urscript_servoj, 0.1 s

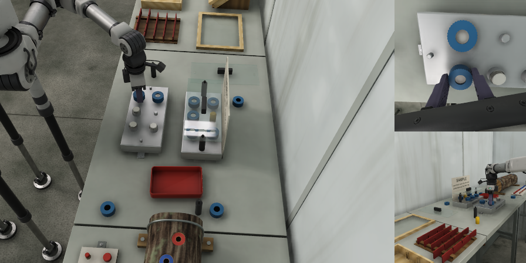R joints -109 97 93 133 87 83 -55, 498 243 65, 0 0 -100, 53 -85 0, 41. Torso joints 629. Base. Camera 956 -529 968, -18 60 -78, 94 33 4
servoj([-1.9080, 1.6910, 1.6258, 2.3151, 1.5216, 1.4525, -0.9651])
rq_move(159)
set_torso([0.629])
set_base([0.000, 0.000, 0.0000])

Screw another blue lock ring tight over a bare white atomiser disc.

servoj([-1.9100, 1.6874, 1.6242, 2.3168, 1.5228, 1.4624, -0.4584])
rq_move(173)
